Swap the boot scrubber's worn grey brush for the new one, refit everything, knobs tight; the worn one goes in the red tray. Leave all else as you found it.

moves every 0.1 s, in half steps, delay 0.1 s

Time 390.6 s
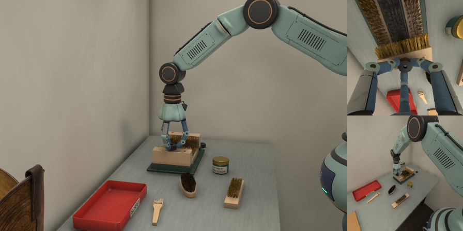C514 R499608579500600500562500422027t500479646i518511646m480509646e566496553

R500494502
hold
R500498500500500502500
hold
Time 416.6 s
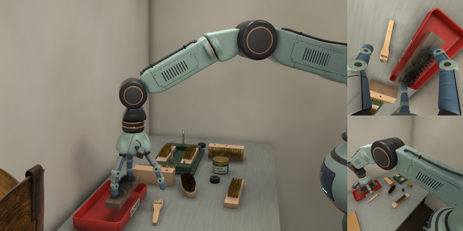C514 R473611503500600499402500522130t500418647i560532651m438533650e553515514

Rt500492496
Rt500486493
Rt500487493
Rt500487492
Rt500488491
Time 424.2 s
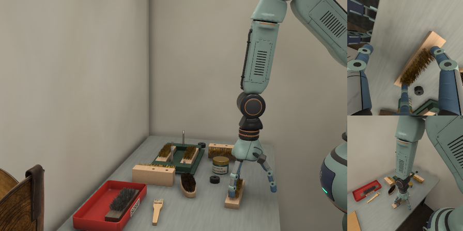C514 R556624528500600500404500526131t500418647i561533650m439533650e575477528

Ri489499502m510499502
hold
hold
R498482500i489498502
R497462505
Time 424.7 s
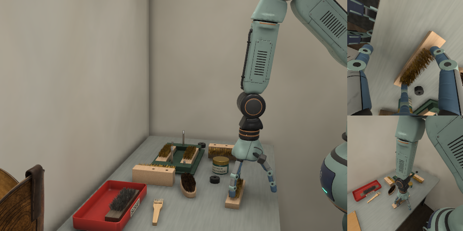C514 R556623528500600500404500526131t500418647i560533651m439533651e575476528

R490442519
R480432536
R468434557500498500500
R462442573
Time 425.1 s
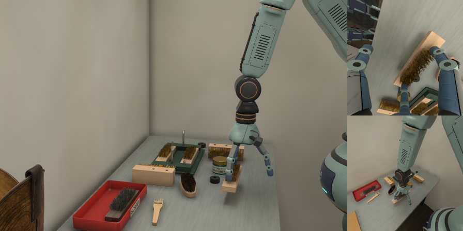C514 R553610534500600500403500526131t500418646i560532651m439533651e584469530

R456456582500498500500
R452466585
R451474588502498500500
R451480590
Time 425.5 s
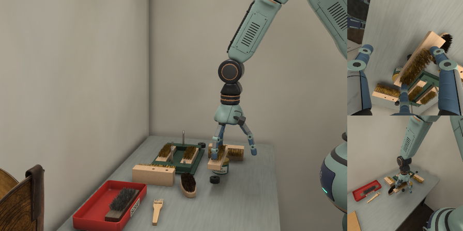C514 R542601551500600499403500525131t500418646i560532651m439533651e589466538

R451484590502498500500
R450486592
R450492592500498502500
R451494590500498502500
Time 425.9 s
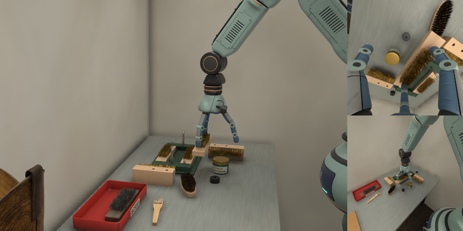C514 R530598573500600499403500523131t500418646i560532651m439533651e584473549

R451494590
R449496590502498501500
R451500588
R454500583502498500500
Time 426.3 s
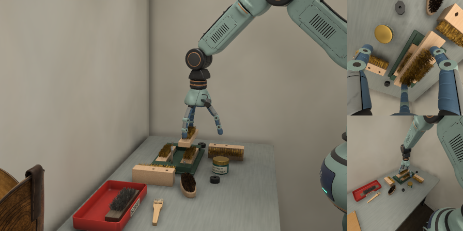C514 R520597590500600499402500522131t500418646i560532651m439533651e580479556

R464500566
R474502547500498502500
R486508526
R495520512
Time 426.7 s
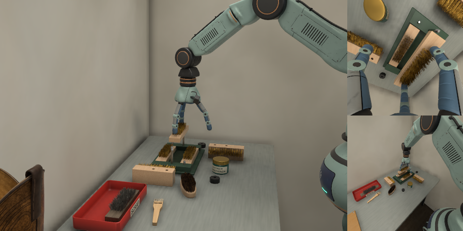C514 R513597603500600499402500520131t500418646i560532651m439533651e575489563

R499542502
R500556498
R500554498
R500540500
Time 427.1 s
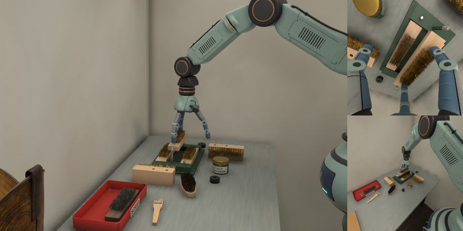C514 R512608603500600499402500520131t500418646i560532651m439533651e572496566

R502522500
hold
R500500500
R500500500
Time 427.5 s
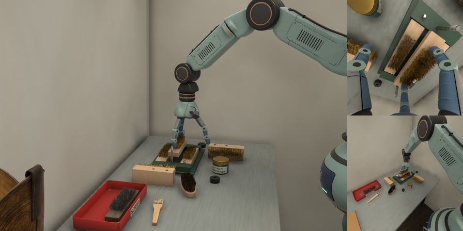C514 R512611603500600500402500520131t500418646i560532651m439533651e571497566

hold
R500500498
R497502497
R497506497
R500508498
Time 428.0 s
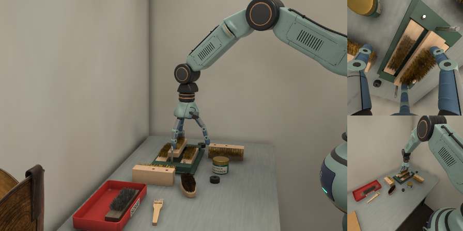C514 R512611603500600500402500520131t500418646i560532651m439533651e571497566

R500510500
R500510500500502500500
R500510500
R500510500
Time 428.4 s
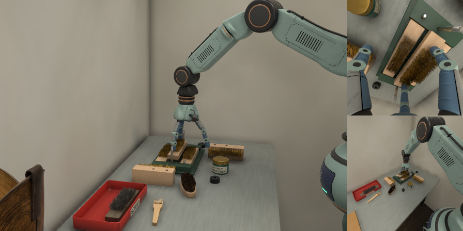C514 R512614603500600500402500521131t500418646i560532651m439533651e570499566

R500510500
R500510500
R500510500
R500510500
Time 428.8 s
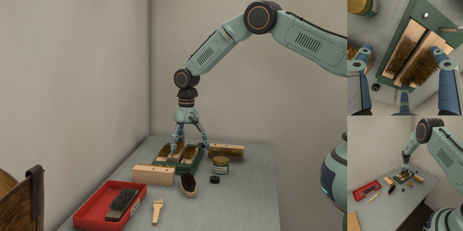C514 R512616603500600500402500521131t500418646i560532651m439533651e570500567

R500510502
R500510502
R500510500
R500510498
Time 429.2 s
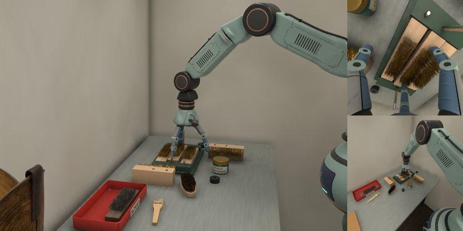C514 R512619603500600500402500521131t500418646i560532651m439533651e569502567

R500510500
R500510500
hold
R500500500
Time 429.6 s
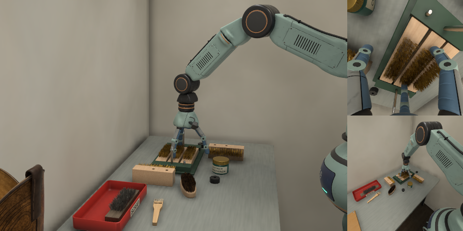C514 R512620603500600500402500521131t500418646i560532651m439533651e569503568

hold
R500500500
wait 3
Ri502501500m500500501
Ri504502499m496502499
Ri504503499m495503499
Ri504503499m493504498
Ri507505498m492506497
Ri509507496m491507496
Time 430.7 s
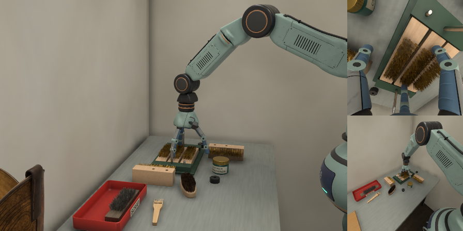C514 R512620603500600500402500521138t500418647i565535650m433536650e569503568

Ri509507496m494505497
Ri506505496m497503497
Ri505504496m497503497
hold
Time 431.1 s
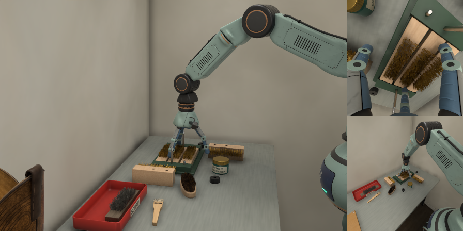C514 R512620603500600500402500521142t500418646i574542646m425542646e569503568

hold
R502480500t500513500i485491502m515492502
R500458500500496500500i484491503m516491503
R497432497500480500500t500511500i485491503m514492502
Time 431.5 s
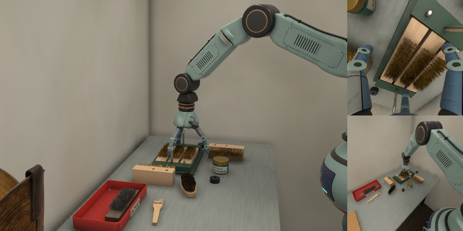C514 R512619603500600500402500521142t500421647i574542644m426542645e569502567

R496416491500462500500t500506500i494497501m510495500
R486412477500450500500i495497500m504498500
R476424460500448500500t500503500i496498500m504498500
R466446442500448500500t500501500i499500500m500499500
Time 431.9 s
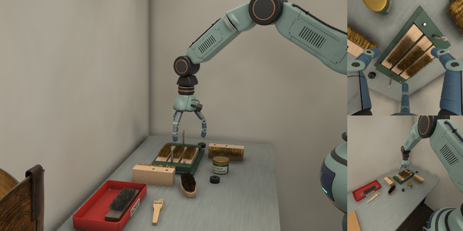C514 R511602600499600500400499496118t500434647i559534647m443533647e573492563

R456468428500446500500t500499501i493496501m509495501
R449488415500444498500t500501500i498499500m501499500
R445500408500440500500t500504500i493496501m507496501
R445510408500440500500t500513500i485491500m514492500
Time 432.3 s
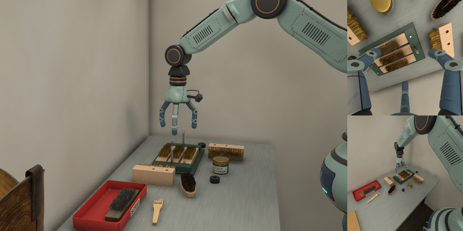C514 R502594585500600500410500456110t500434648i554531647m447530647e571489554

R445516408500438500500t500500499i502501499m497501499
R448530412500438500500m493504499
R451542417498440500500
R461556433498446500500
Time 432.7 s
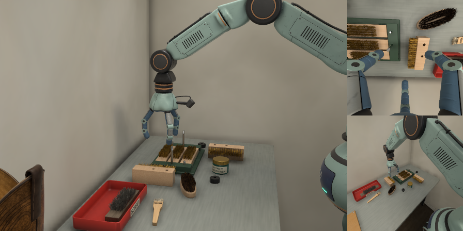C514 R491598565500600500440500420104t500438647i551530647m449529647e564494545

R471566449500448502500i502501500
R483562471500460502500
R493546489498474500500
R498526499498486500500
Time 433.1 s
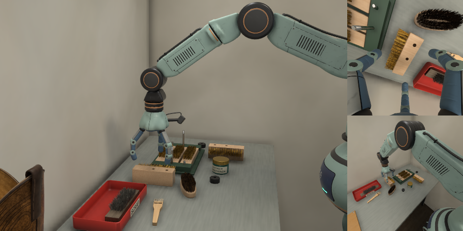C514 R485610554500600500473500404112t500436646i555532646m445532647e558504540

hold
R502500500
hold
R500504500
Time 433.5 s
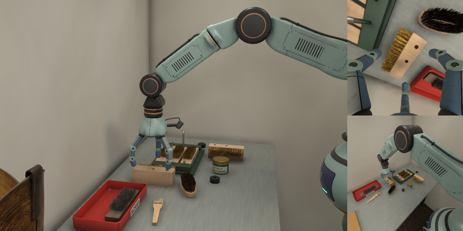C514 R484614553500600499479499402112t500436646i556532646m445532647e557506540

R500518502
R502534501
R502542500500498500500
R500538500
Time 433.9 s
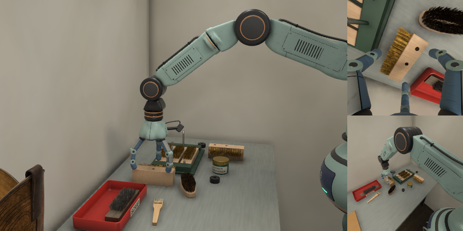C514 R485617553500600499479499402112t500436646i556532646m445532647e556508541

R500524500
hold
hold
hold
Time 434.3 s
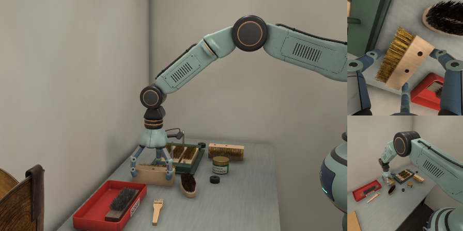C514 R485623553500600499479499402112t500436646i556532646m445532647e555511541

Rt500516501i489493501m511494501
Rt500514502
Rt500506503i496497503m504498503
Rt500504503i496498502m504497502
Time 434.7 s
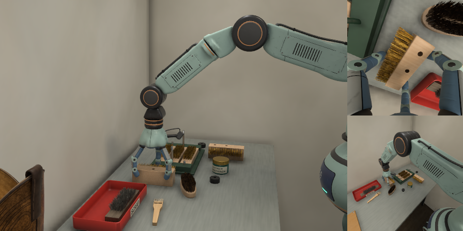C514 R485623553500600499479499402093t500447648i548528647m452528647e555511541

Rt500503503i496497502m504497502
Rt500505503i496497502m503496502
Rt500508502i497496502m503495502
Rt500512501i497495502m503494502
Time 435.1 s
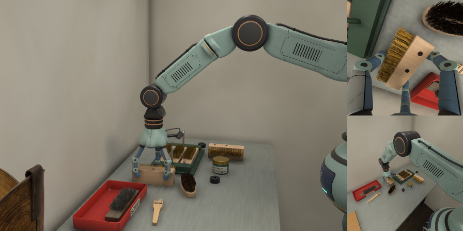C514 R485622553500600500479500402092t500447652i547528650m453528650e555511541

Ri495493501m505493501
Rt500510500
Ri496493501
hold
R500500500
R500486500
R500468500
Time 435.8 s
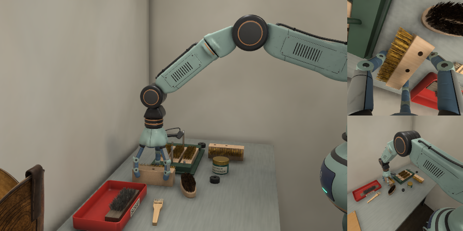C514 R485622553500600499479499402090t500448652i546528652m454528651e555511541

R500448500
R500436500
R500432500
R501434504
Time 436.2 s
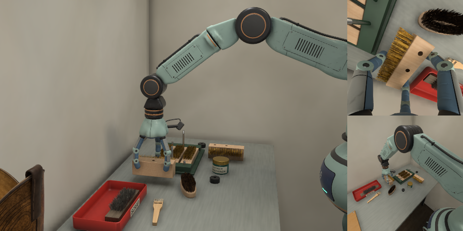C514 R485611553500600499479499402090t500448652i546528652m454528651e558503540

R508440515
R517450529
R530462550500502500500
R541472568
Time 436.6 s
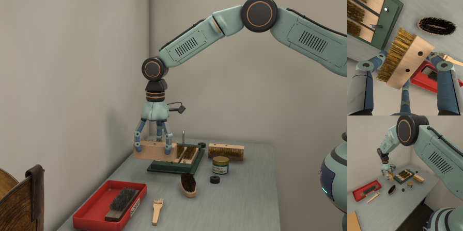C514 R486600557500600499479499402090t500448652i546528652m454528651e562497541

R548482579
R547492577
R540498564
R528498549
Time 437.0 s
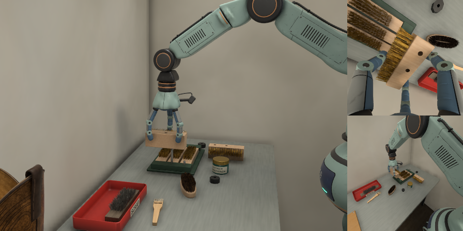C514 R496596573500600499479499402090t500448652i546528652m454528651e567491549

R517504529
R507510513
R502508501502500500500
R500502500
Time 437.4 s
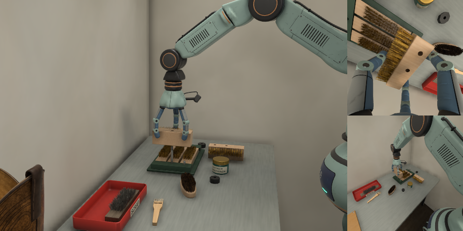C514 R500597580500600499479499402090t500448652i546528652m454528651e569491553

hold
R500498500
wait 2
R500500500
R498506500
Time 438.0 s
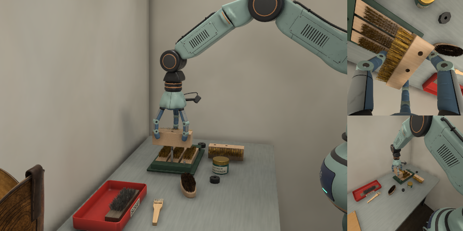C514 R500598580500600500479500402090t500448652i546528652m454528651e569491552

R500510500
R500510500
R500510500
R500510500
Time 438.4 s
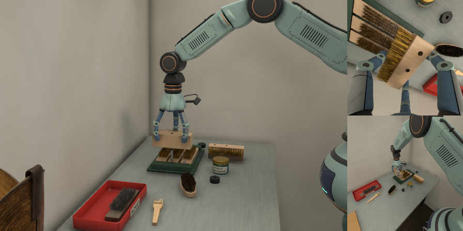C514 R500599580500600500479500402090t500448652i546528652m454528651e568492553

R500510500
R500510500
R500510500
hold
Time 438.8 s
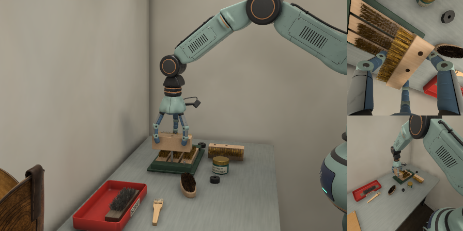C514 R500602580500600500479500402090t500448652i546528652m454528651e567493553

hold
hold
R500512498
R500526498
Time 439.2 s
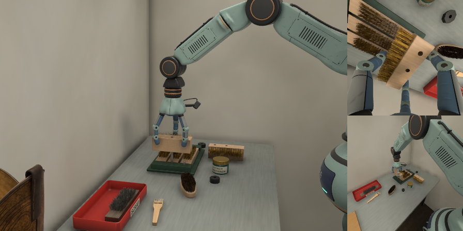C514 R500603580500600500479500402090t500448652i546528652m454528651e567493553

R500534500
R500534500
R502528500
R502522500
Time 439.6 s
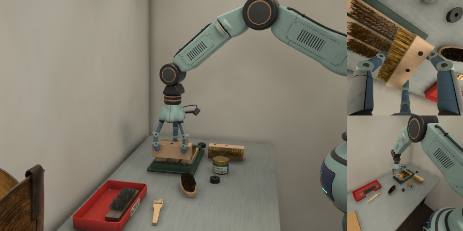C514 R499610580500600500479500402090t500448652i546528652m454528651e565497554

R500520500
R500518500
R500510500
hold
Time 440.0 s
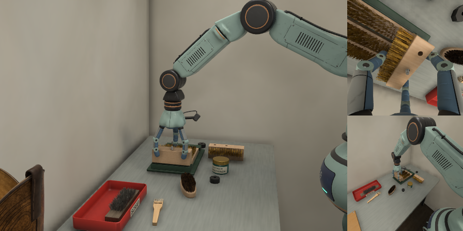C514 R499614580500600500479500402090t500448652i546528652m454528651e564500554

hold
Rt500489498i508504500m492504500
Rt500483497i512507498m489507498
Rt500483497i512506498m488506498
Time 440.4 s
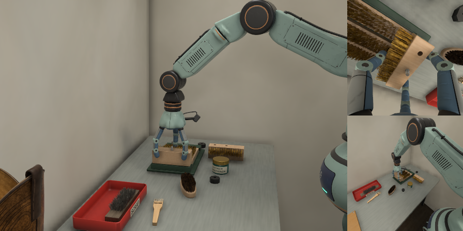C514 R500615580500600500479500402097t500444652i549529652m451529652e564500554

Rt500484496i506503497
Rt500490496i504502497m496502497
Rt500498497i504502497m496502497
Rt500504499i503501498m497501498
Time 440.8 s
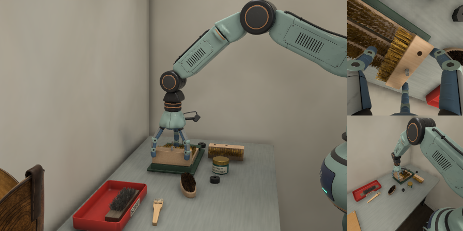C514 R500615580500600500479500402124t500425647i558534649m442534649e564500554

Rt500507500i500500498m500499498
Ri499499499m502499499
Ri499499499
hold
Rt500501500
R500498500t500504500i497498500m502498500
R500482500t500504501i494496501m506496501
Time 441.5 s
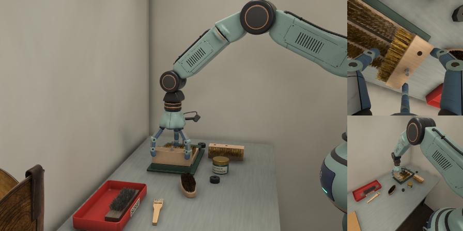C514 R500615580500600500479500402118t500432646i558533646m442534647e564500554

R500464500t500503500i498499500m502499500
R502454501500506500500t500505501i492496501m508495501
R505454503500518500500t500500499i501501500m499501500
R519466512500540500500t500499500
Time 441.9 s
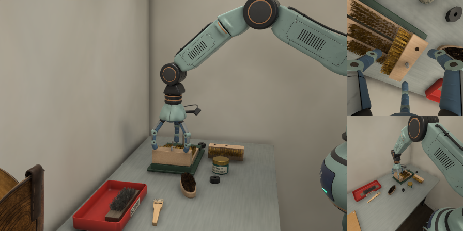C514 R500607580500600500475500403106t500438647i552530647m448530647e566496554

R537480524500564500500
R549490534498582500500
R558498538498592500500
R563500541500598498500
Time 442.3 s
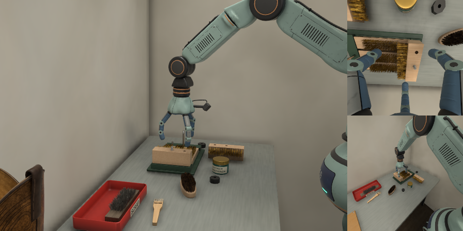C514 R508603586499600500431499428112t500436647i555532647m445532647e571490555

R563500541500598498500
R561502539500596500500
R563504541500600500500
R563506541500600498500
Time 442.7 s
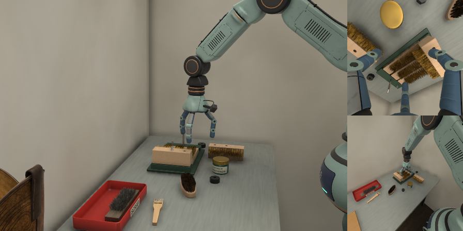C514 R522603595499600500400499494112t500436647i555532647m445532647e577485560

R561506539500598498500
R561506539500598498500
R563508539500598500500
R563512539500598500500
